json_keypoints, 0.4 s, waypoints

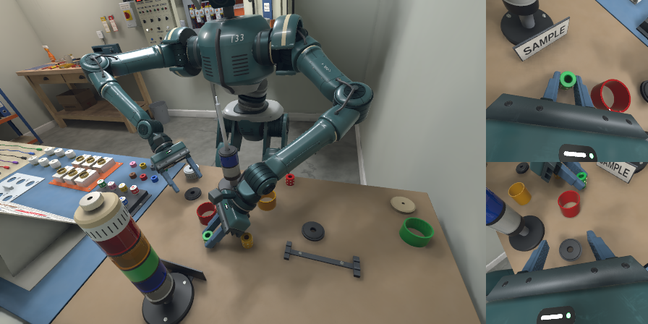R 467 -15 62, 31 68 -66, 90 -43 -2, 74. L 604 129 22, 48 -56 -67, -76 -65 -1, 27. Base. Camera 857 391 500, -71 -37 -60, -37 92 -13
{"right": {"points": [429.5, -96.7, 141.3, 424.4, 4.9, 62.3, 509.3, -35.4, 60.9]}, "left": {"points": [546.2, 196.9, 101.8, 586.4, 113.9, 21.5, 622.2, 144.3, 21.7]}, "base": [0.0, 0.0, 0.000]}

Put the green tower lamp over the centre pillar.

{"right": {"points": [429.6, -96.7, 141.6, 424.5, 5.0, 62.6, 509.4, -35.3, 61.2]}, "left": {"points": [535.5, 198.8, 158.4, 576.0, 116.7, 78.0, 608.6, 143.4, 78.2]}, "base": [-0.2, 0.0, 0.000]}
